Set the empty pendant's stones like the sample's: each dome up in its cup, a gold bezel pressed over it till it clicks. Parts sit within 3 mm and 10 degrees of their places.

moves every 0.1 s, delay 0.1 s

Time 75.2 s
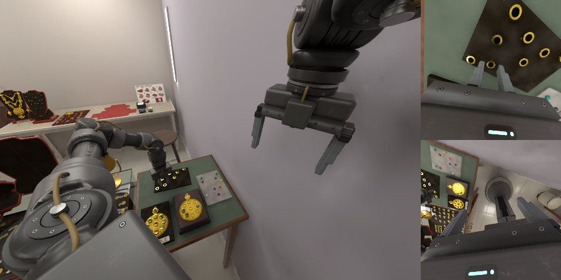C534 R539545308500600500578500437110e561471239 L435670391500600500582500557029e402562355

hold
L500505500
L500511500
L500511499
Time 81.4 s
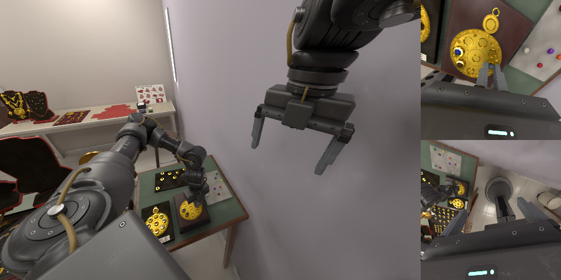C534 R539545308500600500578500437110e561472240 L487663353500600501582499557013e437564371

L508493509499493500500
L516490518500487499500
L524492527501484499500
L529498533501483499500e522497503
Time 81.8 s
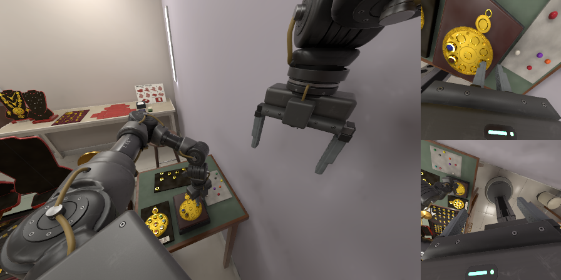C534 R539545308500600500578500437110e561471238 L491660357501600500575499567022e439562370

Re501499500 L532503537500483498500e525499503
L532507538500483498500
L531509538500483499500
L531510537501483499500
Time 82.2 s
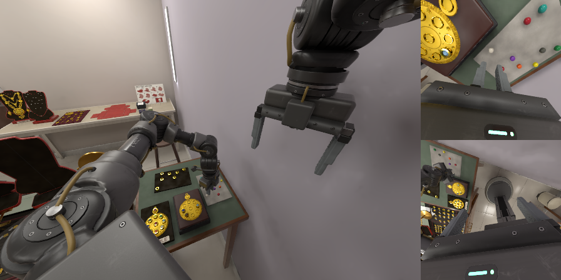C534 R539546308500600500578500437110e561471239 L504662373502600500556498583022e448562371

L529513533501483498500
L524515528501483498500
L517515519500483498500
L510513511500485499500
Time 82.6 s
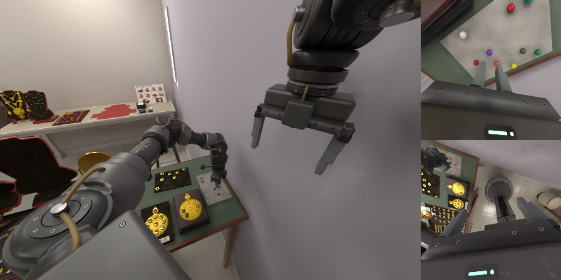C534 R539545308500600500578500437110e561471239 L516667386504600501534497594022e460567371

L503508505500491499500
hold
L499500500501499500500
L500499499
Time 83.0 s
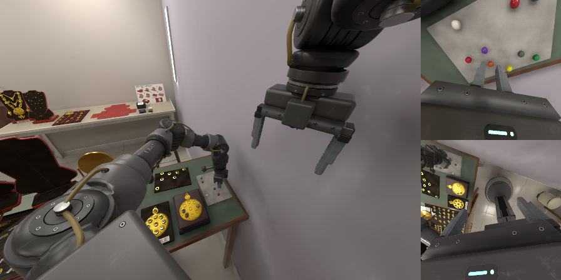C534 R539546308500600500578500437110e561471239 L517670388505600501523497597022e464571370

hold
hold
L501506500
L501511500
